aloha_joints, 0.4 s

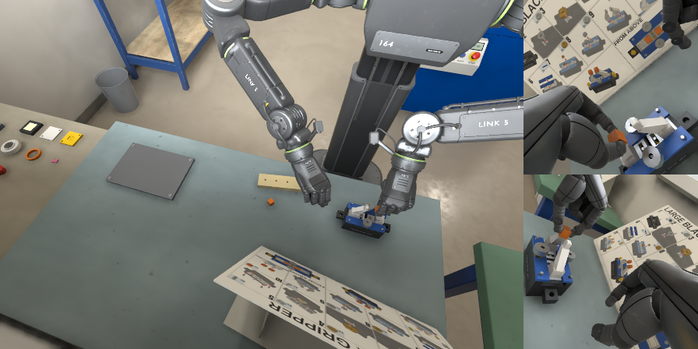R joints 95 53 -121 109 59 -15 32, 526 -136 101, 13 18 -98, 69 69 22, 14, tips 12 21 105, 12 58 105, 5 36 62, -8 33 56, -18 33 50. L joints 95 19 -115 108 45 -71 102, 508 9 99, 3 2 -100, -100 4 -3, 2, tips 13 -30 104, 13 -51 105, 6 -38 53, -9 -36 47, -18 -35 43. Torso joints 772. Base. Camera 855 -166 677, -52 -18 -84, -30 95 -1
[1.653, 0.335, -2.010, 1.889, 0.789, -1.235, 1.782, 0.02, 0.013, -0.030, 0.104, 0.013, -0.051, 0.105, 0.006, -0.038, 0.053, -0.009, -0.036, 0.047, -0.018, -0.035, 0.043, 1.665, 0.931, -2.118, 1.899, 1.030, -0.268, 0.566, 0.17, 0.012, 0.021, 0.105, 0.012, 0.058, 0.105, 0.005, 0.036, 0.062, -0.008, 0.033, 0.056, -0.018, 0.033, 0.050, 0.772, 0.000, 0.000, 0.000]

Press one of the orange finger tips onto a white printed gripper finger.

[1.656, 0.337, -2.007, 1.892, 0.793, -1.238, 1.780, 0.00, 0.015, -0.043, 0.100, 0.015, -0.037, 0.100, 0.006, -0.037, 0.053, -0.009, -0.036, 0.047, -0.018, -0.034, 0.043, 1.664, 0.933, -2.116, 1.901, 1.027, -0.270, 0.567, 0.17, 0.013, 0.021, 0.105, 0.012, 0.057, 0.105, 0.005, 0.036, 0.062, -0.008, 0.033, 0.056, -0.018, 0.033, 0.049, 0.772, 0.000, 0.000, 0.000]
